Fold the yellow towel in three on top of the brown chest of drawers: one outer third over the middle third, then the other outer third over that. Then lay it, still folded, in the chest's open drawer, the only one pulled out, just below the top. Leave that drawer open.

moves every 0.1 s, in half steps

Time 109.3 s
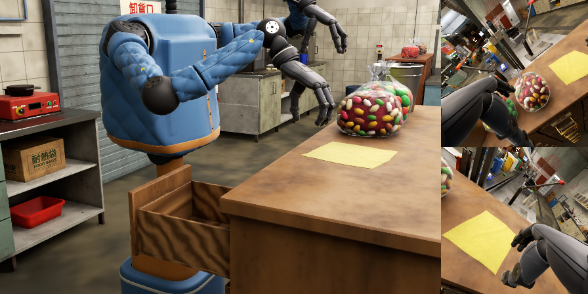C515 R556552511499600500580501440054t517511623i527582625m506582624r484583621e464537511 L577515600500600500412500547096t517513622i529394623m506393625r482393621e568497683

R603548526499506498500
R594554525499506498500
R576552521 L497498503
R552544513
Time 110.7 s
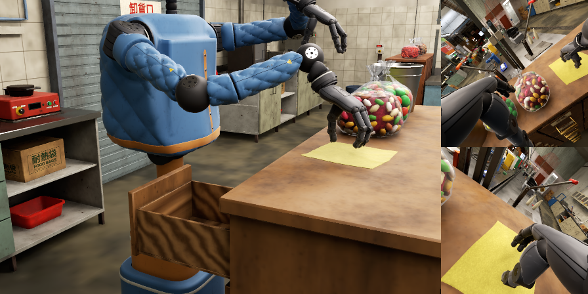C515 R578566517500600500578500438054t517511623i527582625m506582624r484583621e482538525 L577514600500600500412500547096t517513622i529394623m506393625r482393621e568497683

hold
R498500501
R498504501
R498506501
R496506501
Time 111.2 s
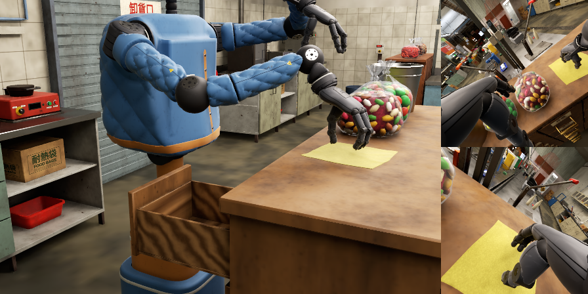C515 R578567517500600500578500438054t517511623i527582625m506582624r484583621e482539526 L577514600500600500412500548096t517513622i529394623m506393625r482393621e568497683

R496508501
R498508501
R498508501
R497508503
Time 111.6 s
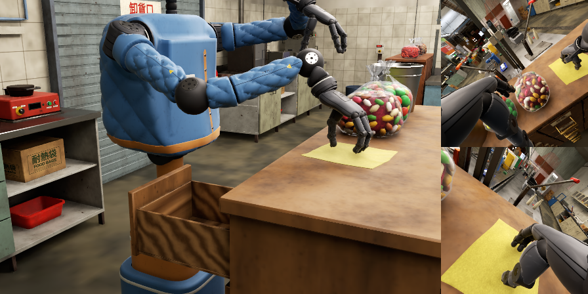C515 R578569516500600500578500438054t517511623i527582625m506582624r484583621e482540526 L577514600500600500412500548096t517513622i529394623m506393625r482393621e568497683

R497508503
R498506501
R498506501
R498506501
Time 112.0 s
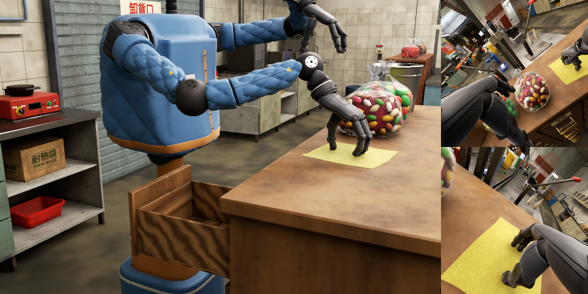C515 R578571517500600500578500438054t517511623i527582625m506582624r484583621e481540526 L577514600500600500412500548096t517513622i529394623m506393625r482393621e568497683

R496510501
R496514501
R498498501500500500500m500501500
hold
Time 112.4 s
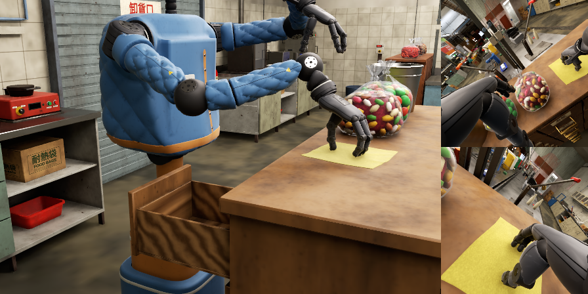C515 R578571517500600500578500438054t517511623i527582625m506582624r484583621e482541526 L577514600500600500412500547096t517513622i529394623m506393625r482393621e568497683

Rt500500501m500501501
hold
hold
hold
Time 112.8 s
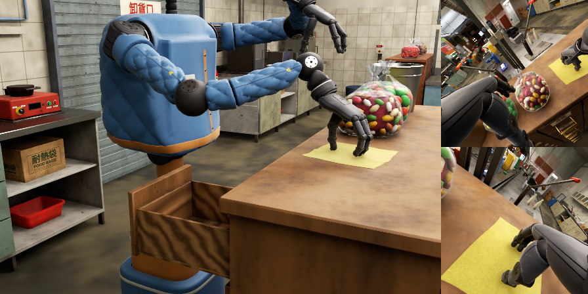C515 R578571517501600500578499438054t517512624i527582625m506583625r484583621e481541526 L577514600500600500412500548096t517513622i529394623m506393625r482393621e568497683

R478502510501496502500
R463506520501492502500t499499499
R454506525500488500500
R450506527501488502500
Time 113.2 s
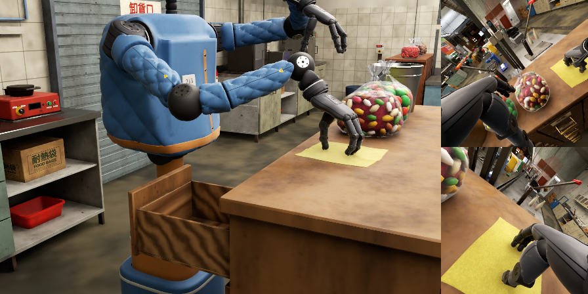C515 R572571520501600499582499442054t516512623i527582625m506583625r484583621e476544523 L577514600500600500412500548096t517513622i529394623m506393625r482393621e568497683

R448506527501486502500
R448506527501486502500
R454506525501488502500
R463504520501490502500t501498500m500499499
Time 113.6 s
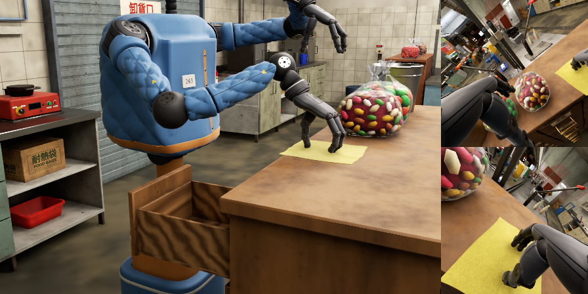C515 R563571525501600499587499450054t516512623i527582625m506583625r484583621e468548519 L577514600500600500412500547096t517513622i529394623m506393625r482393621e568497683

R477504513
Rt501498501
hold
Rm500500501
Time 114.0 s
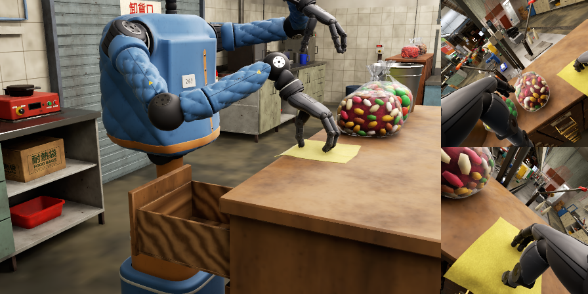C515 R560571526500600499588499452054t517511624i527582625m506582624r484583621e466548519 L577514600500600500412500548096t517513622i529394623m506393625r482393621e568497683

hold
hold
R496498501
R496488501m500501500
R491478510499500496500
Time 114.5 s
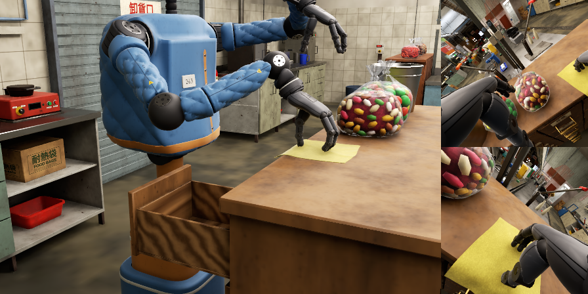C515 R560570526500600500588500452056t517510624i527582625m506582625r484583621e466548519 L577514600500600500412500548096t517513622i529394623m506393625r482393621e568497683

R482468520495500491500
R473470531490500484500t500501500
R466476540488498479500e467512491
R461492540486498473500
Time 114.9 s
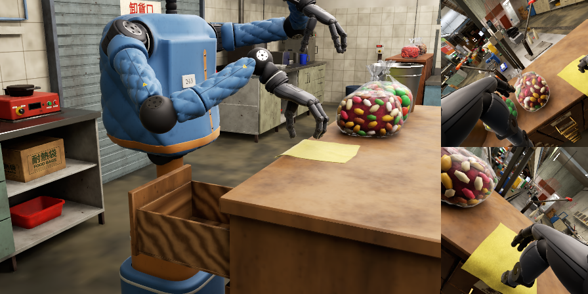C515 R554564533514599492587484453055t517511624i527582625m506583625r484583621e461549517 L577514600500600500412500548096t517513622i529394623m506393625r482393621e568497683

R459506532481500466500
R462522524479500461500
R470532517479500459500
R481540511477500460500
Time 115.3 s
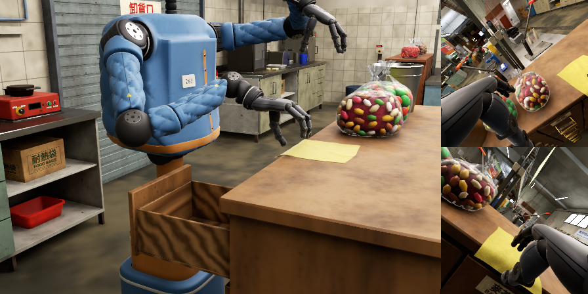C515 R548570537542588478578453458055t517511624i527582625m506583625r484583621e446558517 L577514600500600500412500547096t517513622i529394623m506393625r482393621e568497683

R491542505477500460500e442540523
R508532499483500470500e471526519
R524518489493500486500
R525500487
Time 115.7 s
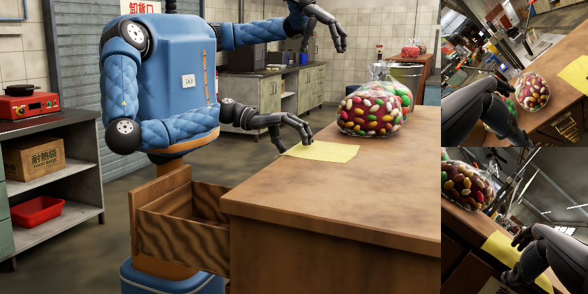C515 R551576535557577470568436463055t517511624i527582625m506583625r484583621e438564521 L577514600500600500412500548096t517513622i529394623m506393625r482393621e568497683

R512488493
R502486499
R498490501497500499500
hold
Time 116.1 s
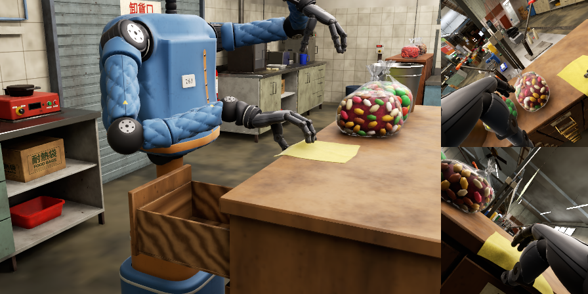C515 R552574535557576470567436464055t517511624i527582625m506583625r484583621e440564521 L577514600500600500412500548096t517513622i529394623m506393625r482393621e568497683

hold
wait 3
R497494503
hold
R498496501
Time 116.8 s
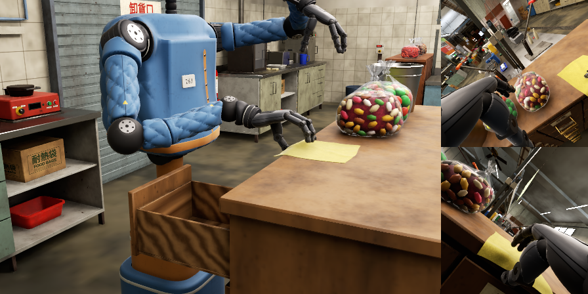C515 R552574535557576469567435464055t517511624i527582625m506583625r484583621e440564521 L577514600500600500412500547096t517513622i529394623m506393625r482393621e568497683

hold
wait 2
R495490504t500503500i500496500m500496500r500496500
R493484505t500504499i500495500m500495500r500495500
R492482503i500495500m500495500r500495500
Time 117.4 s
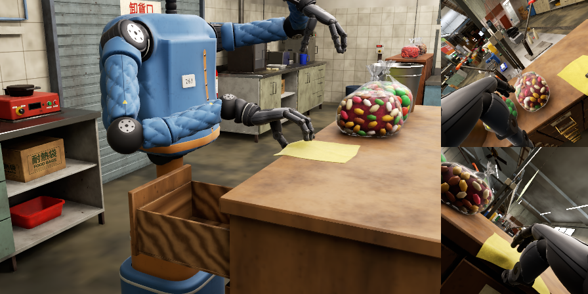C515 R552572535557576469567435464048t517514624i526578625m506579625r485579621e439563520 L577514600500600500412500547096t517513622i529394623m506393625r482393621e568497683

R492484503t499504500i500495500m500495500r500495500
R493486505t499504500i500495500m500495500r500495500
R492488507t500504500i500495500m500495500r500495500
R492492507t500504500i500495500m500495500r500495500
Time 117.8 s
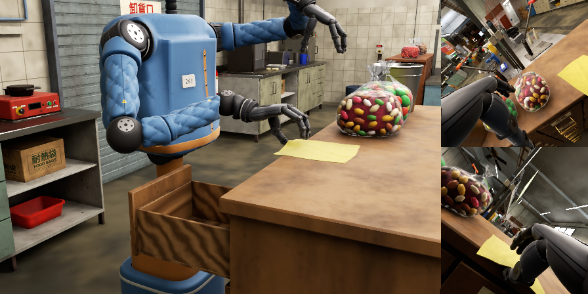C515 R550569536557576469567435464038t517518623i526572625m506573625r485573621e439563520 L577514600500600500412500548096t517513622i529394623m506393625r482393621e568497683

R491496505t500504500i500495500m500495500r500495500
R491496505t500504500i500495500m500495500r500495500
R491496505t500504500i500495500m500495500r500494500
R491496505t500504500i500495500m500495500r500494500
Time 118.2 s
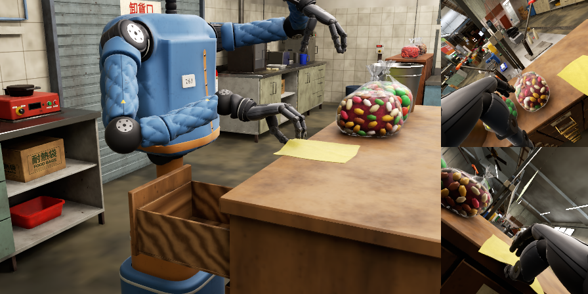C515 R549569537557576469567435464027t517523624i525566625m506567625r486566621e438563520 L577514600500600500412500548096t517513622i529394623m506393625r482393621e568497683

R493498505t500504500i500495500m500495500r501494500
R493498505t500505500i500495500m500495500r501494500
R493500505t500505500i500495500m500495500r501494500
R493500505t500505500i500495500m500495500r501494500
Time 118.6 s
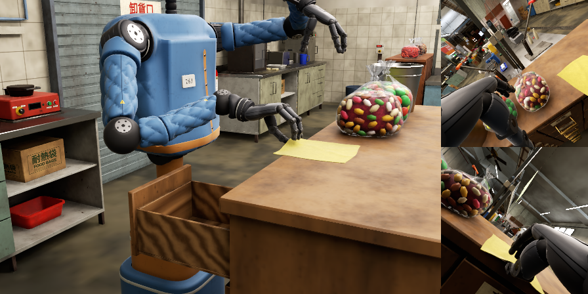C515 R548569537557576469567435464016t517528624i525560625m506561625r486559621e437563520 L577514600500600500412500548096t517513622i529394623m506393625r482393621e568497683

R493500505t500505500i499495500m500495500r501494500
R495500504t500505500i499494500m500495500r501494500
R496500501501500502500t500505500i499494500m500495500r501494499
R502496499507500512500t500505500i499494500m500494500r501494499
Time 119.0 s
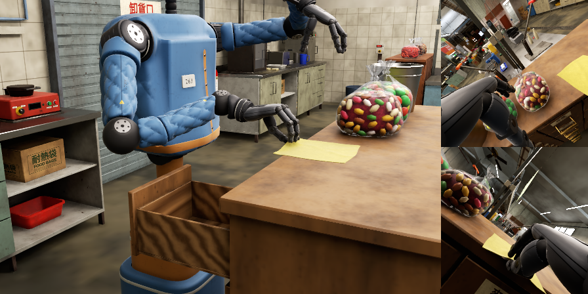C515 R547570538555578470569437463003t517534624i524553625m506554625r487551621e437563520 L577514600500600500412500548096t517513622i529394623m506393625r482393621e568497683

R505488496515500524500t500505500i499494499m500494500r500495500e536476483
R508486497518500532500t500505500i500495499m500494500e546468481
R509486497518500532500t500506500
R509486497518500532500t500507500
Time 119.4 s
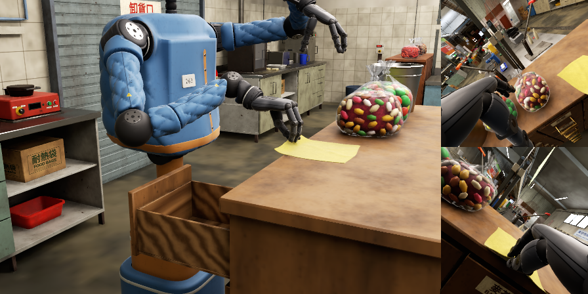C515 R548568537536591481580459456000t516537625i524551625m506549626r487547621e445558517 L577514600500600500412500548096t517513622i529394623m506393625r482393621e568497683

R508488497518500532500i500497499m500498499
R509486495518500532500t501508497i500495498m500497498
R509488495518500532500t501512495i499492497m500495497
R509488497518500532500t502516494i499491496
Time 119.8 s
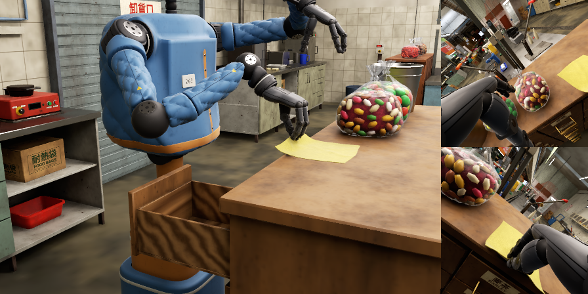C515 R550567536515598492587483453000t516537625i524549624m506549625r487547621e456552517 L577514600500600500412500547096t517513622i529394623m506393625r482393621e568497683

R511490496518500532500t502516495m500495498
R512490493518500532500
R514490493516500532500
R514490493516500532500
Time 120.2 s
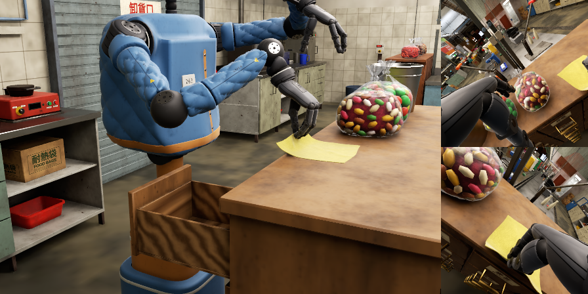C515 R552565535487599507587514453000t516537625i524548624m506548625r487547621e468546519 L577514600500600500412500547096t517513622i529394623m506393625r482393621e568497683

R514490493518500532500
R514492493518500532500
R517492489518500532500
R525496487517500530500
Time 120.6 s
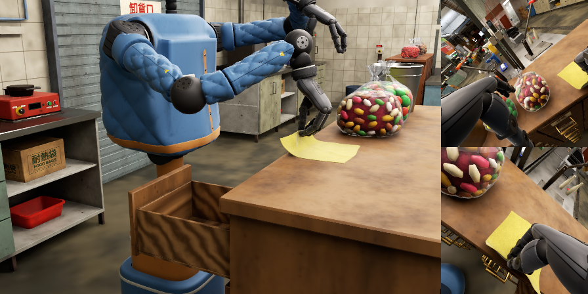C515 R556564533463591520580542457000t516537625i524548624m506548626r487547621e479538523 L577514600500600500412500547096t517513622i529394623m506393625r482393621e568497683

R532500482515500529500
R534506481513500523500
R532512482508500516500
R528520483503500508500
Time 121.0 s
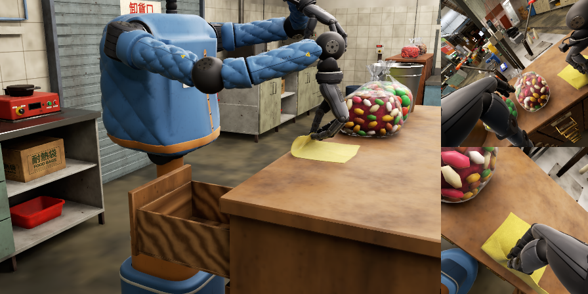C515 R563566529449582527572558462000t516537625i524548624m506548626r487547621e492527532 L577514600500600500412500547096t517513622i529394623m506393625r482393621e568497683

R520520486
R510512492
hold
hold
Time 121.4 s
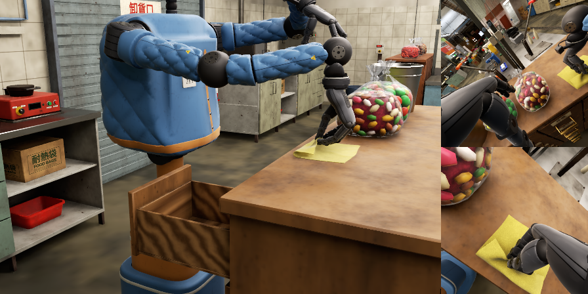C515 R566568528449582527572557462000t516537625i524548624m506548626r487547621e496524536 L577514600500600500412500548096t517513622i529394623m506393625r482393621e568497683

R496498499
hold
hold
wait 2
R494498502
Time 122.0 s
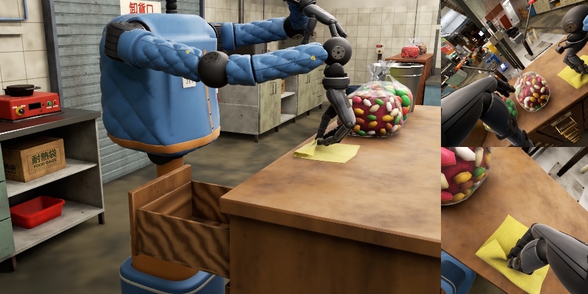C515 R566568528449582527572557461000t516537625i524548624m506548626r487547621e496524535 L577514600500600500412500547096t517513622i529394623m506393625r482393621e568497683

R492498503
hold
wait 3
R496496501
R498496501499500498500
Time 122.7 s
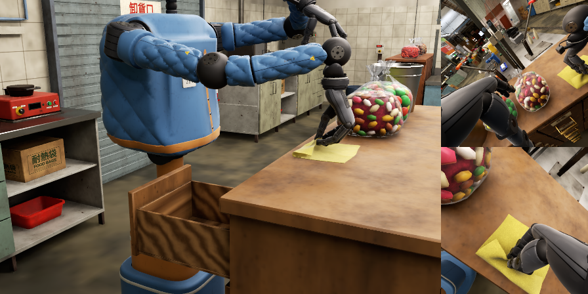C515 R565568528449582527572557461000t516537625i524548624m506548626r487547621e495525535 L577514600500600500412500547096t517513622i529394623m506393625r482393621e568497683

R506496498498500494500
R514496497495500491500
R518496496494500489500
R514496497495500491500
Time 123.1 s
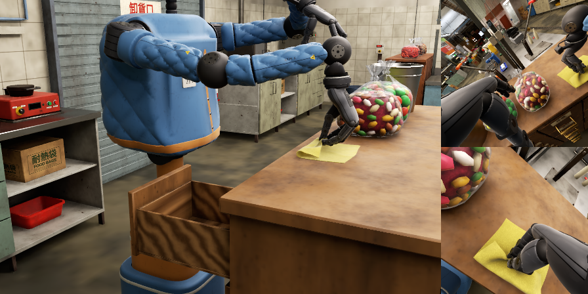C515 R568568527453585525575553460000t516537625i524548624m506548626r487547621e495524535 L577514600500600500412500548096t517513622i529394623m506393625r482393621e568497683

R506496498
hold
R496498501
hold
hold
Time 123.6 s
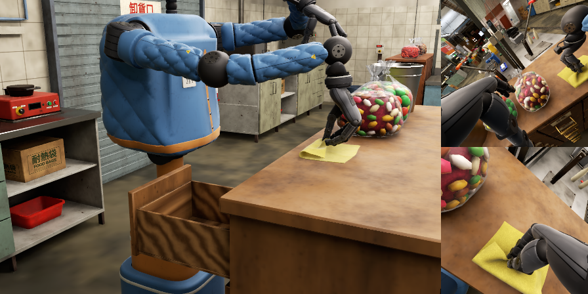C515 R570568526456586523576550459000t516537625i524548624m506548626r487547621e496524536 L577514600500600500412500548096t517513622i529394623m506393625r482393621e568497683

R498496501495500491500
R498496501491500482500t502510497i500499500m500501499r500505501
R497496499490500478500t501493499i502518503m500516501r499515502
R499494498489500481500t501478499i503528502m500532501r497530501
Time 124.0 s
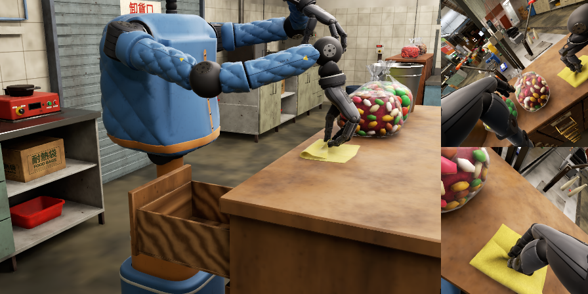C515 R571568526467593518582537456005t516535624i524556626m506557626r487557623e491530531 L577514600500600500412500548096t517513622i529394623m506393625r482393621e568497683

R500494500489500481500t501473500i503531500m500526500r497529499e475518477
R501496502491500480500m500514498
R500496500491500480500m500508498r499509498
R500494500490498478500i500503499
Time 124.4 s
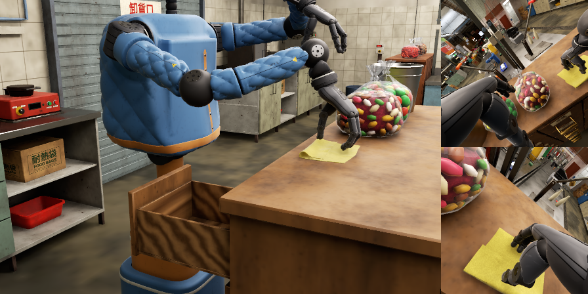C515 R572568525481598510586521454053t517511624i527582625m506580625r484582621e485535526 L577514600500600500412500548096t517513622i529394623m506393625r482393621e568497683

R496486501489482476500r500501500
R492480503489464474500
R490480502492448477500
R487486498496436482500t500501500
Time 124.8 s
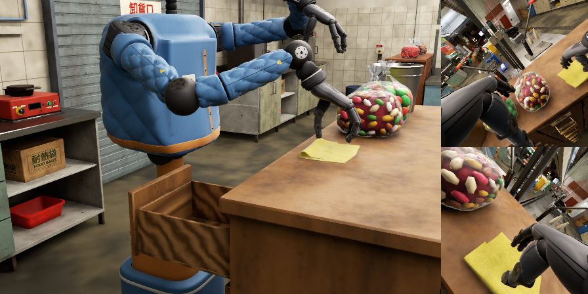C515 R571564525498600500598502482056t517510624i527582625m506583624r484583621e476539520 L577514600500600500412500548096t517513622i529394623m506393625r482393621e568497683

R483492495499430492500
R483496495501430497500
R483498495500430500500
R483498495500430500500
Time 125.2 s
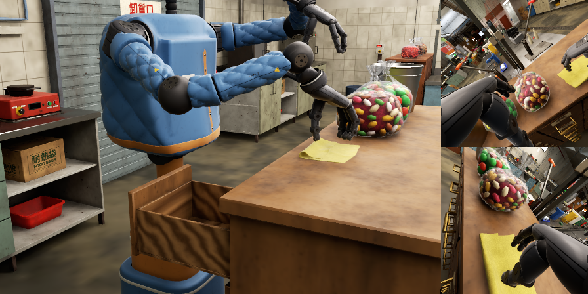C515 R569564524500600500596500528055t517511624i527582625m506583624r484583621e473538517 L577514600500600500412500547096t517513622i529394623m506393625r482393621e568497683

R483496495500428500500
R482498498500428500500
R482498498500428500500
R482502498500430500500
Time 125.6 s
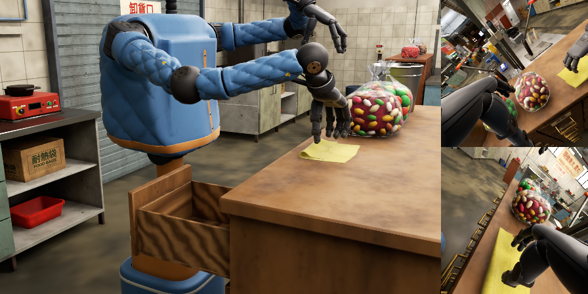C515 R565565522500600501563500578055t517511624i527582625m506583624r484583621e479532520 L577514600500600500412500547096t517513622i529394623m506393625r482393621e568497683

R487516498499444498500
R492530501499460498500
R494530500498478501500
R496520501498492501500
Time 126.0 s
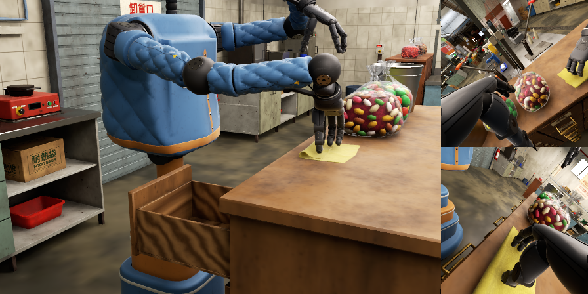C515 R564571522500600501541500591055t517511624i527582625m506583624r484583621e487527525 L577514600500600500412500548096t517513622i529394623m506393625r482393621e568497683

R496510501
hold
hold
hold
R496502501500522500500
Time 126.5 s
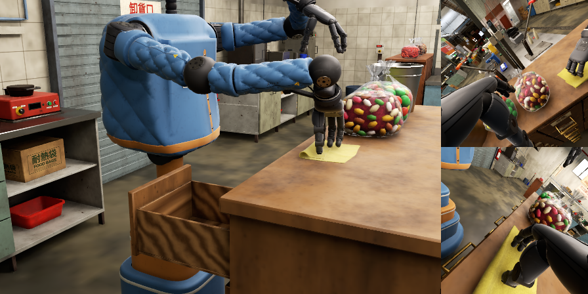C515 R564571522500600500541500591055t517511624i527582625m506583624r484583621e488527526 L577514600500600500412500547096t517513622i529394623m506393625r482393621e568497683

R496502501500542500500
R494502500500558500500
R494502502502566499500t500500499
R496502501502570499500i500501500m500500501e441536473
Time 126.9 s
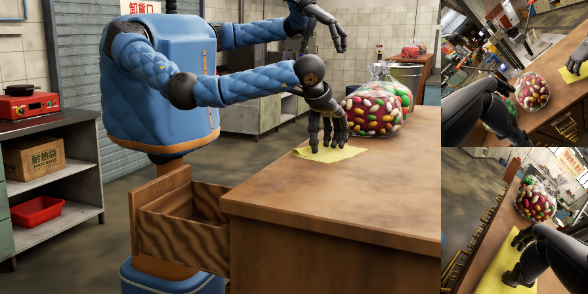C515 R564571522500600500568500574055t516511624i527582625m506583624r484583621e476537519 L577514600500600500412500548096t517513622i529394623m506393625r482393621e568497683

R496502501500570500500
R496502501500570500500t501500500
R497502503500570500500
R497502503500570500500
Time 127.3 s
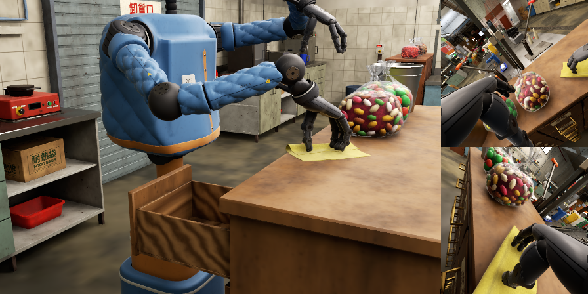C515 R564571522500600500597500525055t517511623i527583625m506583625r484583621e467542515 L577514600500600500412500548096t517513622i529394623m506393625r482393621e568497683

R496502501500570500500
R496502501500570500500
R497502503500568500500
R497502503500568500500
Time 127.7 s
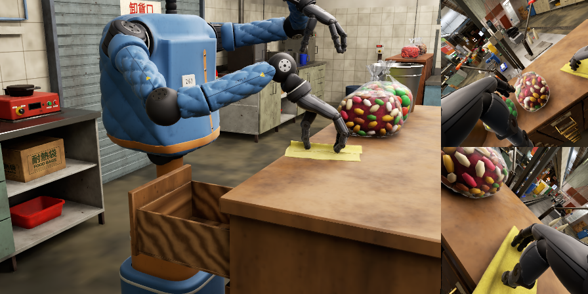C515 R564571522501600500597499474055t517511623i527583625m506583625r484583621e466545516 L577514600500600500412500548096t517513622i529394623m506393625r482393621e568497683

R496502501500570500500
R495502504501570502500t500500501
R495502504501570502500
R493502505500570500500
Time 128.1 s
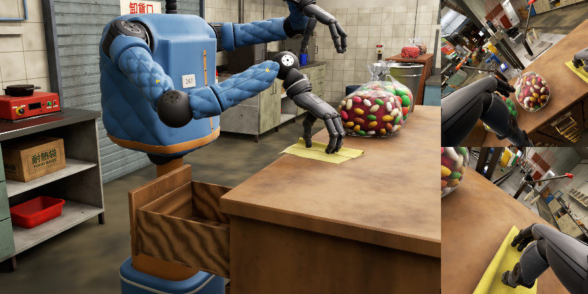C515 R563571522500600500571500430055t517511624i527583625m506583625r484583621e472547522 L577514600500600500412500547096t517513622i529394623m506393625r482393621e568497683

R491502505500570500500
R492504507500570500500
R490504508500568500500e547492540
R490502508500556500500
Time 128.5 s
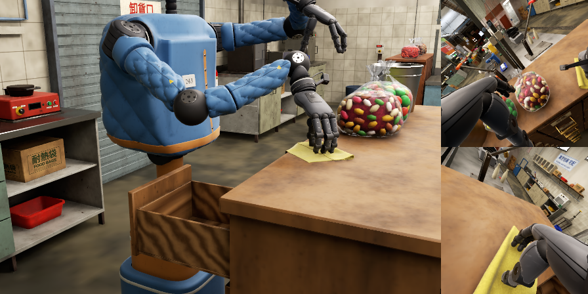C515 R562571523500600500528500404055t517511624i527583625m506583625r484583621e481547531 L577514600500600500412500548096t517513622i529394623m506393625r482393621e568497683

R491502505500544500500e530488523
R494502507500538500500m500500499e525464499
R494504507500540500500e525424476
R489504504500550500500t500499499e529398475
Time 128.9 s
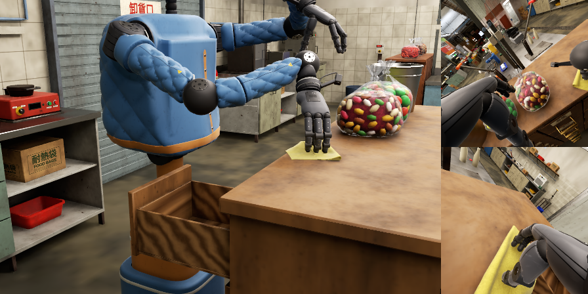C515 R561571525500600499498499400055t516511624i527583625m506583624r484583621e487538531 L577514600500600500412500547096t517513622i529394623m506393625r482393621e568497683

R486504503500558500500e537402495
R488502502500554500500m500500501e532428512
R491502503500542500500e526456518
R492502503500524500500t501500500i500499500e514480514
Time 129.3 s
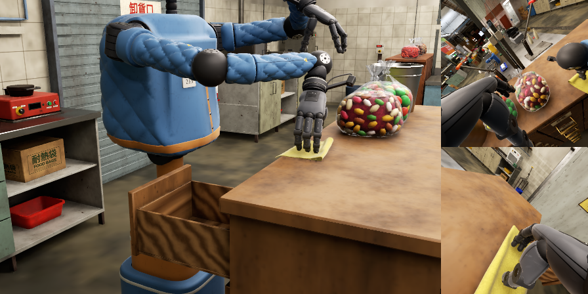C515 R560571525499600499462499408056t516511623i527583625m506583624r484583621e493522531 L577514600500600500412500547096t517513622i529394623m506393625r482393621e568497683

hold
Rt501500501
R498502501
Rt501501501
hold
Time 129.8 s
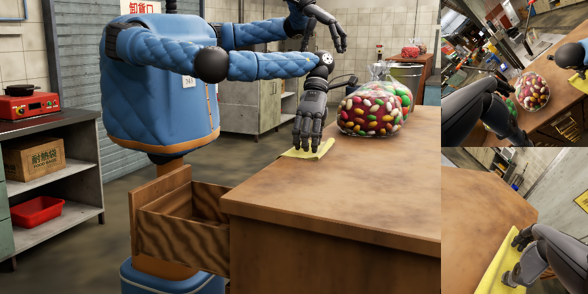C515 R559571525499600500458499409055t517511624i527582625m506582625r484583621e494521532 L577514600500600500412500548096t517513622i529394623m506393625r482393621e568497683

R500502500499502498500t501501500
R506504500499508498500
R512502498501512497500e522490524
R508492499e516482515
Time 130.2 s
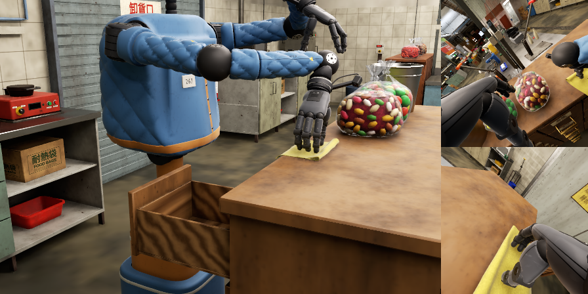C515 R561571525500600500453500412054t517511624i527582625m506582625r484583621e496520534 L577514600500600500412500547096t517513622i529394623m506393625r482393621e568497683

R503484501499500498500i500501500e506482504
R495476504497488499500e496478489
R489476506496474499500t499500500e484472474
R488484509495462498500e477466466
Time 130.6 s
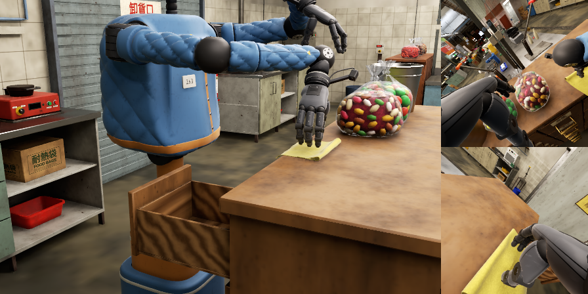C515 R561567526500600498466498406055t517511624i527583625m506583625r484583621e494515531 L577514600500600500412500548096t517513622i529394623m506393625r482393621e568497683

R488490509495456498500e474460465
R486494509496454499500e476462468
R487494511496454499500e471476468
R489492510495454498500e469486469
